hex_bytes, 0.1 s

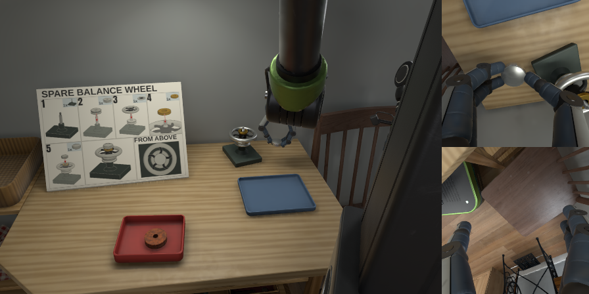R 493 520 769, 0 100 0, 37 0 93, 126, tips 0 -75 146, 12 74 147, -12 74 147. L 188 539 910, 0 100 0, -98 0 19, 26, tips 0 21 144, 12 -23 146, -12 -22 146. Base. Camera 640, 1 53 85, 100 -2 0

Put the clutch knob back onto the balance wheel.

8008008008008008000008008008008008008008008008007B78E076F8037FE7D8E99800800800800800800800800800800800800
